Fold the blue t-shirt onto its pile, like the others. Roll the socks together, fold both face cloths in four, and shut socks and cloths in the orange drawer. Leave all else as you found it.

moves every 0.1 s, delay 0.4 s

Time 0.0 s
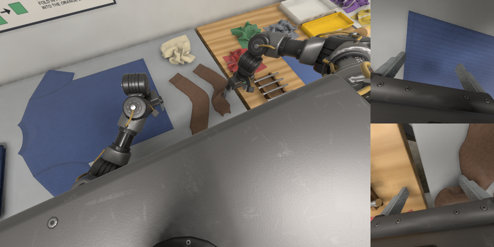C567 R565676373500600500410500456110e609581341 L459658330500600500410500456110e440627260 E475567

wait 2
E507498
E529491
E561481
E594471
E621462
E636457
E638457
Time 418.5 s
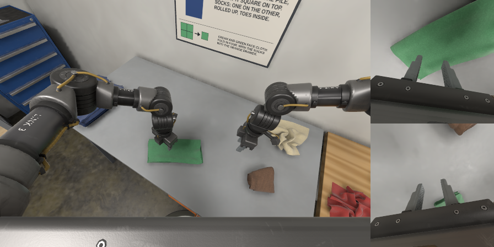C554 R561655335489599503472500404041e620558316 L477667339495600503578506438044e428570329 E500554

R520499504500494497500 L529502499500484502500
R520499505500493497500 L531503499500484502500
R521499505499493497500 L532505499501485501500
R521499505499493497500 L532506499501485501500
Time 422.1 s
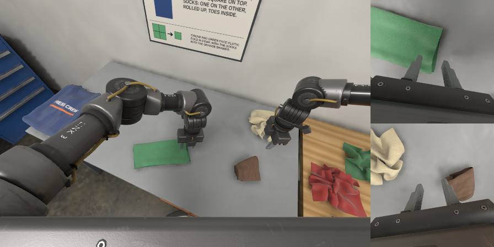C554 R590654337500600500498500400041e632552306 L501671340487599498598513513044e458575326 E500554

R495500503500499500500 L495500499500499500500
R497500502
hold
L500500500
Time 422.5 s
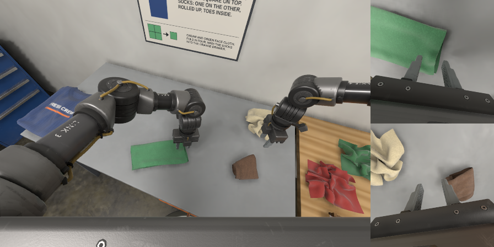C554 R588654339500600499500499400041e629552309 L496671340487599498598513517044e453576326 E500554

hold
hold
L501518500e508505497
L502533500e514512493
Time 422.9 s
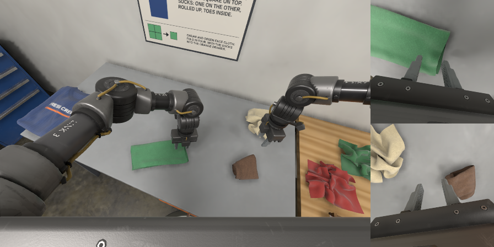C554 R586654340500600499501499400041e628552310 L495671339487599497597513518044e452576327 E500554

L502524500
L501507501
hold
hold
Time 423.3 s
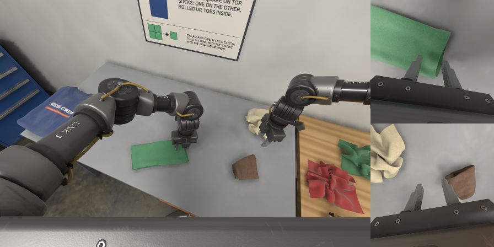C554 R586654340500600499501499400041e629552310 L495676339487599497597513518044e453576326 E500554

hold
hold
hold
hold
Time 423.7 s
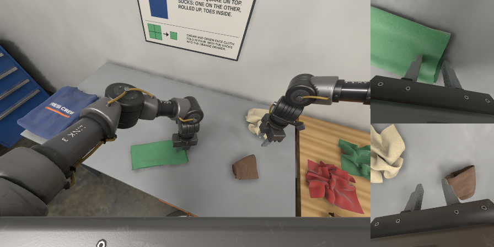C554 R586654340500600499501499400041e628552310 L495680340487599497597513518044e456579325 E500554

L499500499
hold
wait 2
L500501500
L500502500
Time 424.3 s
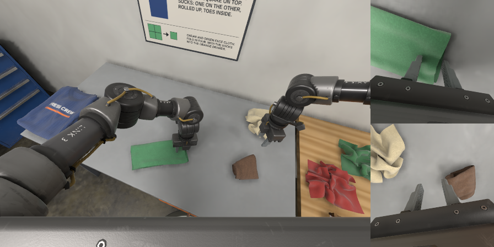C554 R586654340500600499501499400041e628552310 L495680339487599497597513518044e456579325 E500554

L500502500
L500502500
L500503500
L499503500
L499503500
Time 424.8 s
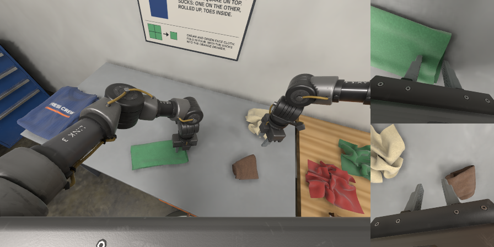C554 R586654340500600499501499400041e628552310 L495680339487599497597513518044e456580324 E500554

hold
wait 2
L499503500500500500494
L497503499
L496502499500500501490
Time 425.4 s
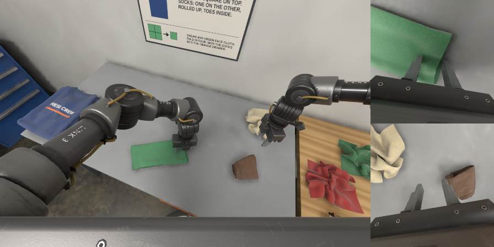C554 R586654340500600500501500400041e628552311 L495681340487599498597513518044e456580325 E500554

L495502499500500501493
L495502499500500500490
L495502500
L495502500500500500494
L494502500
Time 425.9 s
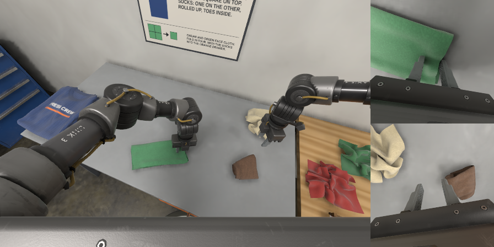C554 R586654340500600500501500400041e628552310 L494681339487599498597513518034e455580325 E500554

L495502499500500501494
L495502499
L495502499500500500493
L494502500500500500493
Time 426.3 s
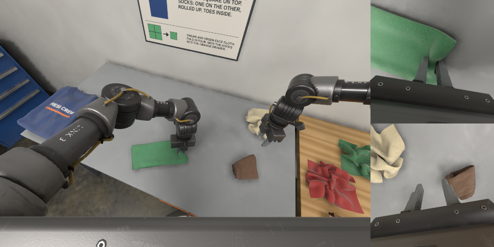C554 R586654340500600500501500400041e628552311 L493681339488599498598513518018e453580325 E500554

L495502500500500500495
L496503500500500500495
hold
hold
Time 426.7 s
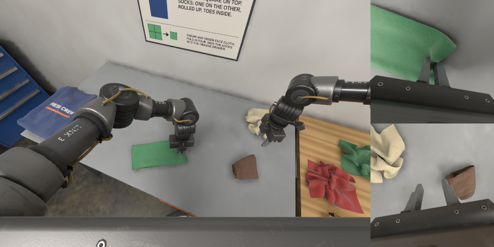C554 R586654340500600500501500400041e628552310 L491681339487599498597513518011e451580325 E500554

hold
hold
L498495500
L497488499500500499500
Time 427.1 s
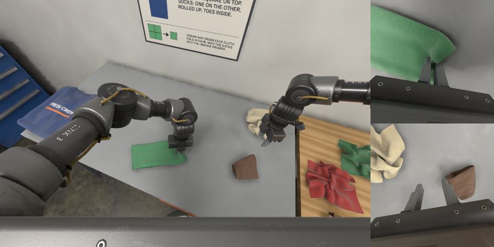C554 R586654340500600500501500400041e628552311 L490681339487599498598513518008e450580326 E500554

L495484499500499498500
L493483499500500498500
L492481499501500496500
L489480498501500494500
L485480497500500493500
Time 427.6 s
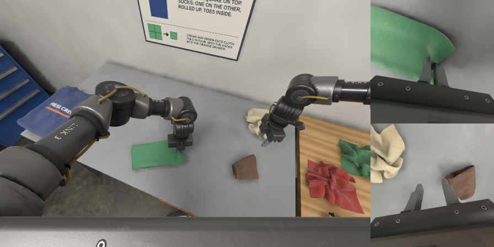C554 R586654340500600499501499400041e628552310 L490679339487599498598513518008e448578326 E500554

L481481497500500492500
L478483496501500491500
L476484496502500490500
L475487495502500489500
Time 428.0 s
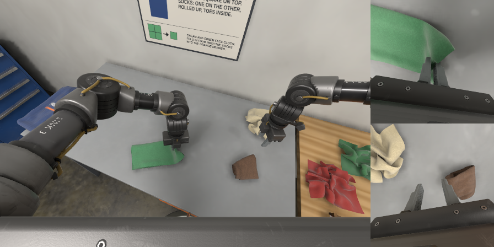C554 R586654340500600499501499400041e628552310 L486670338493600499598507518008e438573329 E500554

L473491495501500488500
L472496495501500487500
L471499495502500486500
L471503495502500486500
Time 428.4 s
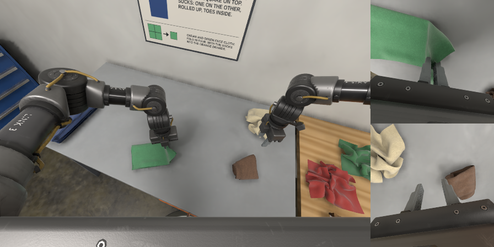C554 R586654340500600499501499400041e628552310 L478663336505600501598495518007e417569328 E500554

L474505495502500487500e451507467
L484503497502500492500e471503479
L495501499e489500492
L501500500500500499500
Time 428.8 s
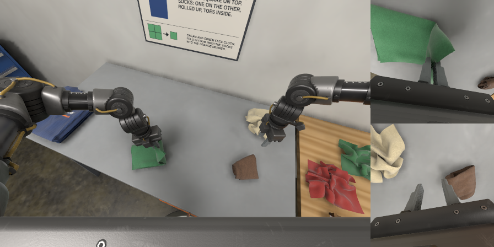C554 R586654340500600499501499400041e628552310 L465660334525597505595475518007e392571318 E500554

hold
hold
hold
hold
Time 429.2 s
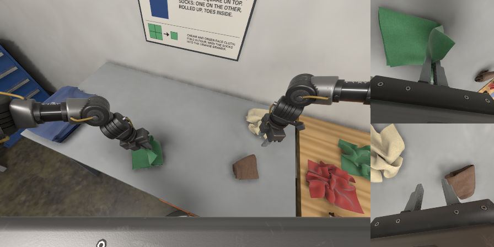C554 R587653340500600500501500400041e629552311 L458661333536593507591463517007e379572309 E500554

hold
L492506500500499496500
L483511499501498492500
L478514499501497490500
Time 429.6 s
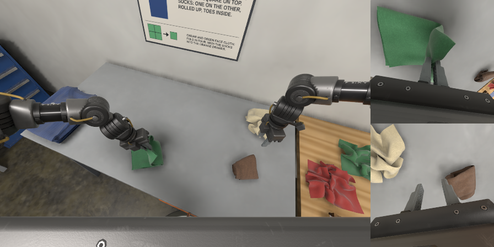C554 R586654340500600499501499400041e628552310 L458661332537593507591463517007e378572309 E500554

L479515499501498490500
L482517499502498491500
L486519499502498492500
L487521499502499493500
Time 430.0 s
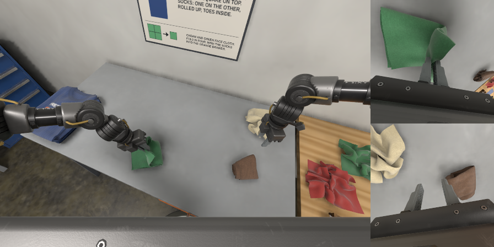C554 R586654340500600499501499400041e628552310 L454664332541591508589458518007e373574304 E500554

L488521499502499494500
L492513499501499496500
hold
L499501500
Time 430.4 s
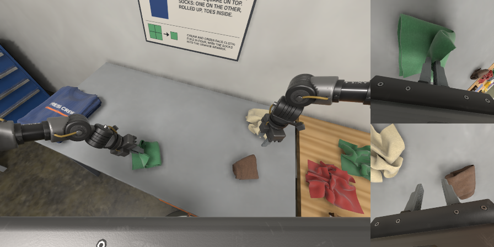C554 R586654340500600500501500400041e629552310 L447671332553584511582446520007e366579294 E500554

hold
L501501500500500501509
L501500500500500502500
L500498500500500503517
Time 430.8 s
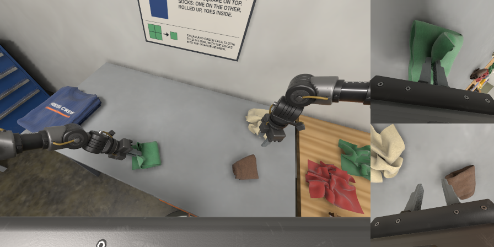C554 R587654340500600500501500400041e629553310 L443677332558581513578441519007e365583290 E500554

L499497500500500503500
L498496500499500504506
L497497499498500506500
L495498499499500506500
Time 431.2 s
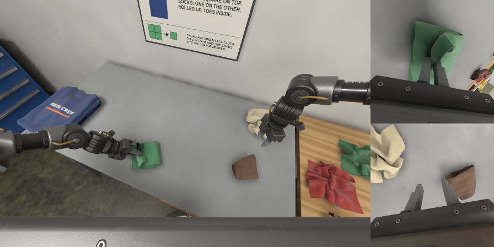C554 R586654340500600499501499400041e628553310 L443677332557581513579441519009e365583290 E500554

L492499499499500505500
L490499498499500504500
L489499497499500504500
L489500497499500504503
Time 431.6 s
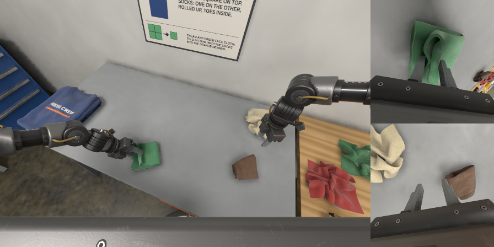C554 R586654340500600499501499400041e628552310 L442676332552584513582446520030e365581292 E500554

L489500498499500503500
L488500497499500503500
L486499497499500503500
L483498497499500504500e495491498
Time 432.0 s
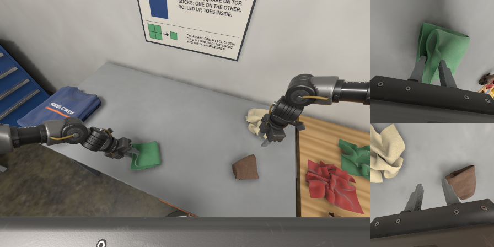C554 R586654340500600499501499400041e628552310 L438675331545589511586453521030e365579292 E500554

L480493496499500506500e494487499
L479485495498500508500
L483472495498500510500
L489463497498500510500
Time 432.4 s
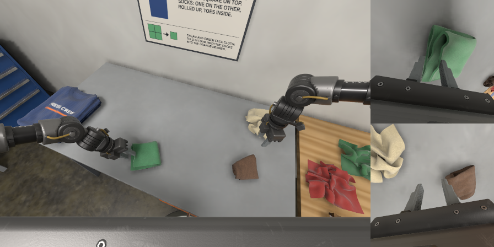C554 R586654340500600499501499400041e628552310 L434675330542590510588457521033e363577291 E500554

L495474498498500507500
hold
hold
L500500501
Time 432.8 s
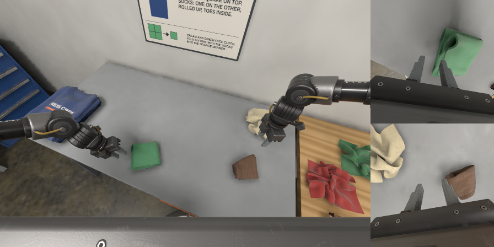C554 R586654340500600499501499400041e629552310 L424668327530595508592469523033e360570291 E500554

B501500500
B509500500
B523500500
B538500500
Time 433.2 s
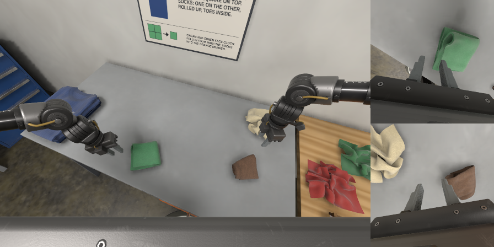C554 R586654340500600499501499400041e628552310 L423661327525597506594475523033e360566292 E500554

B548500500
B552500500
B550500499
B542500499
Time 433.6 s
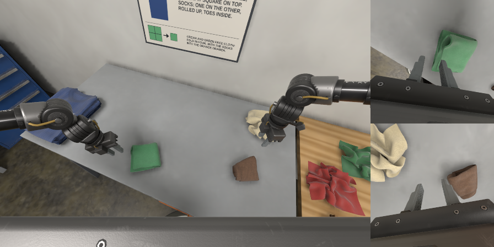C554 R586653341500600500501500400041e628553313 L423661328525597507594475523033e360566295 E500554

B529500500
B513500500
hold
hold
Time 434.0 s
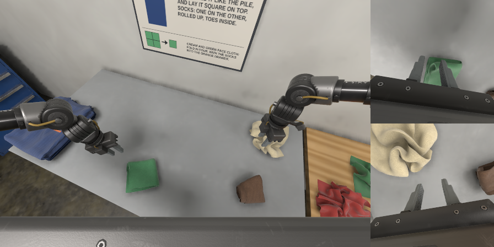C554 R586654340500600499501499400041e629552308 L423662326525597505594475523033e361565291 E500554

hold
hold
hold
B500500496
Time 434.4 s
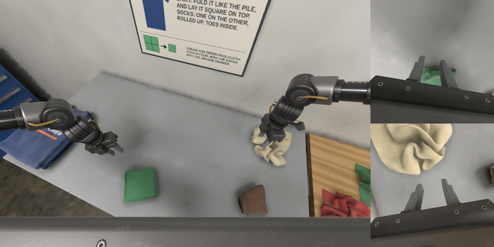C554 R586654340500600499501499400041e628552309 L423662326525597505594475523033e361565291 E500554

B500500484
B500500467
R502500499 L502499500 B500500451
R503501500 B500500441
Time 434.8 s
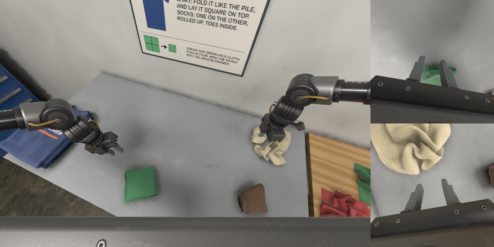C554 R586654340500600499501499400041e628552310 L423661327525597506594475523033e360565292 E500554

R503501500 B500500437
L501500500 B500500440
B500500449
B500500464
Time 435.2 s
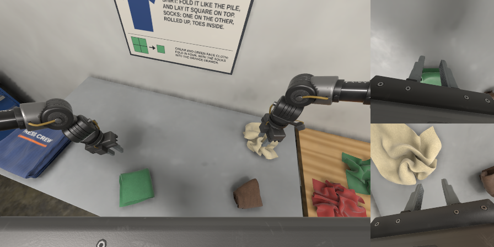C554 R587653341501600500501500400041e631552308 L423661327525597506594474523033e363566296 E500554

R498499500 L498500499 B500500482
hold
R497500501 L498500500
hold
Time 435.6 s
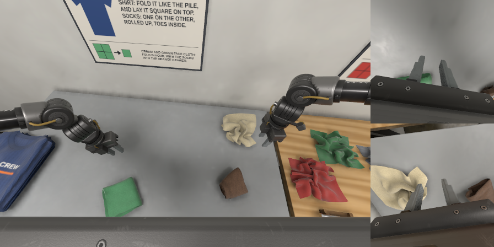C554 R587654340500600499501499400041e628552310 L423661327524597506594475523033e360566293 E500554

hold
hold
R500501502500504500500
R498503505500509500500
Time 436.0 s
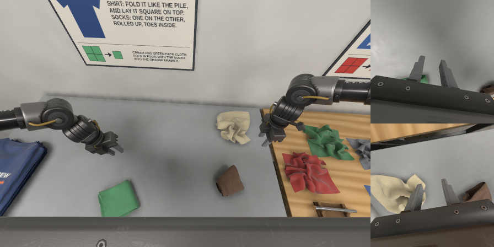C554 R586654340500600500501500400041e629552310 L423661327525597506594475523033e361565293 E500554

R497504508499513501500
R498505509499516501500
R498506509499518500500
R498506509499518500500
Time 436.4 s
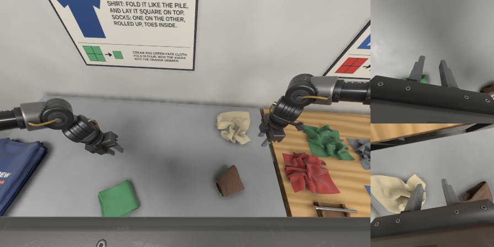C554 R586654341500600500499500400041e628553311 L423661327525597506594475523033e360565293 E500554

R497506510499517501500
R497505510499517501497
R497505510499518501497
R497506510500518500500
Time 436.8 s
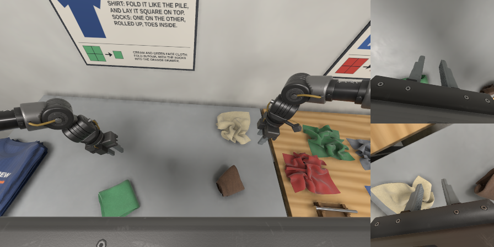C554 R585656344499600498476498403041e626555312 L423661327525597506594475523033e361565293 E500554

R498506510500518500500
R498506510499518501500e492504506
R497506510499517501500
R497505510500517501500
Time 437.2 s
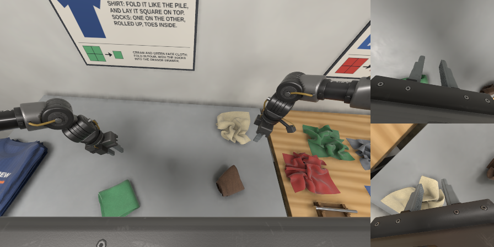C554 R584658348498600497454496411041e623559314 L423661327525597506594475523033e361565293 E500554

R497504509500516501500
R498504507499513500500
R499504506499510500500
R499502505500508500500
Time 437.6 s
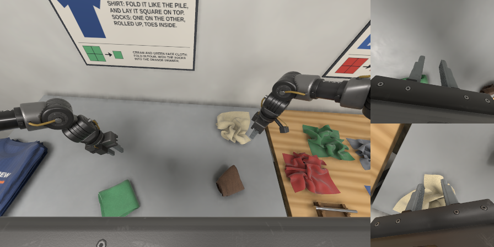C554 R583661353496600496429494430038e620561316 L423661327525597506594475523033e360565293 E500554

R499501502
R500500500500501500500
hold
hold
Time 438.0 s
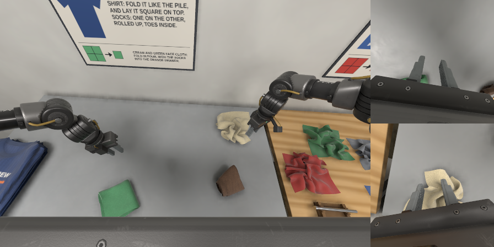C554 R582663357494600496416493446038e617564317 L423661327525597506594475523033e361565293 E500554

R500516501500504500500
R499533503500507500500
R499540502500505500500
R500535501
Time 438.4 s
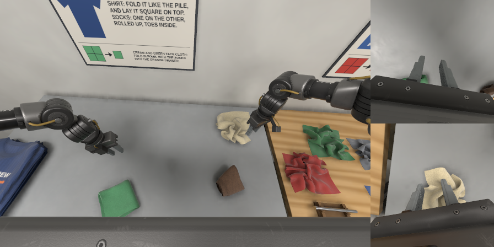C554 R581663357494600497414493449038e617564317 L423661327525597506594475523033e361565293 E500554

R500521500
R500506500
hold
hold
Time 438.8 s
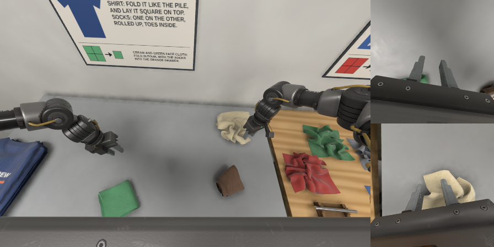C554 R581677358494600496411493455038e613572318 L423661327525597506594475523033e361565292 E500554

hold
R500501500
R500502500
R500503500
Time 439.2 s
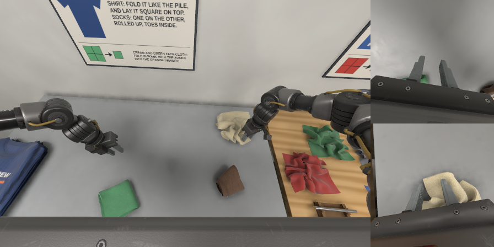C554 R581680358494600497411493455038e611575318 L423661327525597506594475523033e361565293 E500554

hold
R500502500
R500503500
R500503499
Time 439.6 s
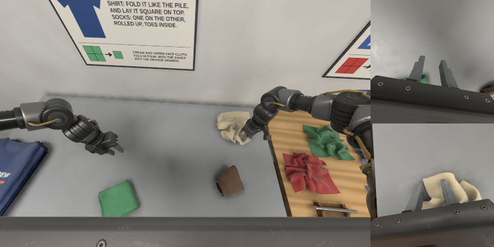C554 R581681358494600497411493455038e611576318 L423661327525597506594475523033e361565293 E500554

R500503500
hold
hold
hold
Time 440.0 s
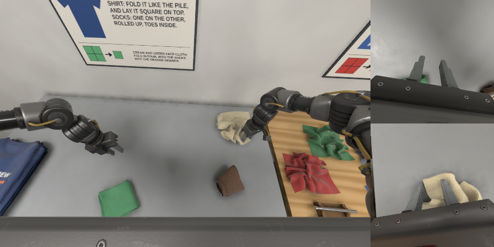C554 R581682358494600497411493455038e611576318 L423661327525597506594475523033e361565293 E500554

R499503499500500500495
R499502499
R498502498500500500490
R498502499
R498503499500500500496
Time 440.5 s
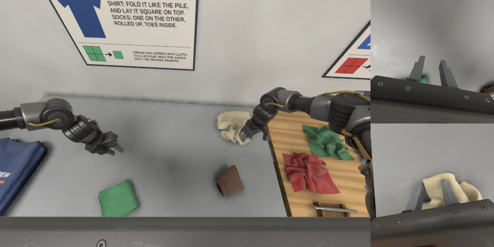C554 R581682358494600497411493455038e611576318 L423661327525597506594475523033e361565293 E500554

R497503498
R497502498500500500495
R497502498
R498503498500500499495
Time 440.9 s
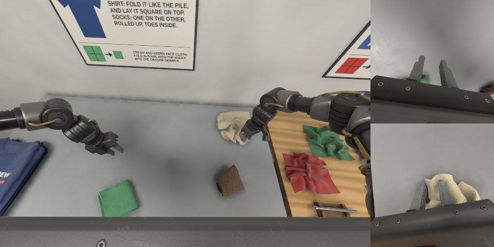C554 R580682358494600497411493455026e611576318 L423661327525597506594475523033e361565293 E500554

R497503498
R498503498500500500494
R496502498500500500494
R497503498
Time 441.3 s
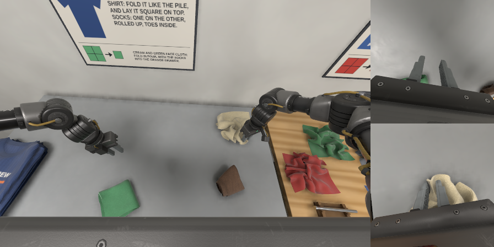C554 R579682357493600497411493455017e611577318 L423661327525597506594475523033e361565293 E500554

hold
hold
R500502499500500500490
hold
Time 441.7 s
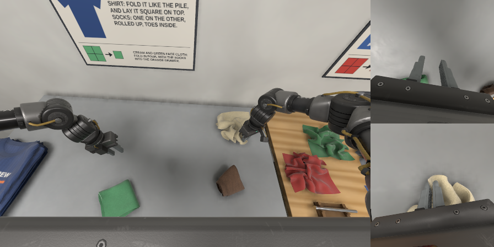C554 R578682357494600497411493455005e611577318 L423661327525597506594475523033e361565293 E500554

hold
hold
R503496494500502500500
R507491489500505499500
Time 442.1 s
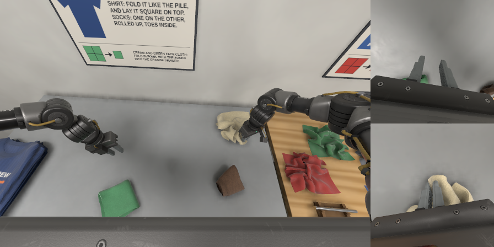C554 R577682357494600498411494455004e611577318 L423661327525597506594475523033e361565293 E500554

R509489485500506498500
R509491482500506498500
R508494479500507498500
R508497476500507498500
R508498473500507499500
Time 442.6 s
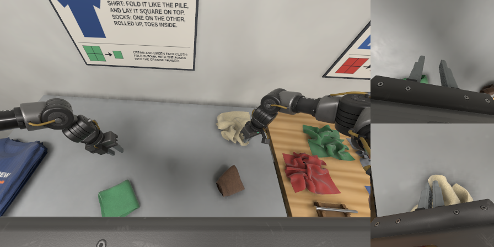C554 R579679353495600498409495460004e614576316 L423661327525597506594475523033e361565292 E500554

R508499470500508499500
R507499468500508499500
R505499469500508499500e515498486
R504500470500507499500
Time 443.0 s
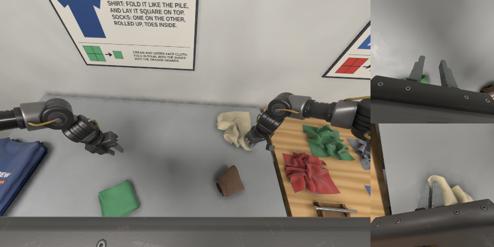C554 R583677344498600499405498469004e622574311 L423661327525597506594475523033e361565293 E500554

R502500471500505499500
R501501471500505500500
R501500471500506500500
R501500472499506500500
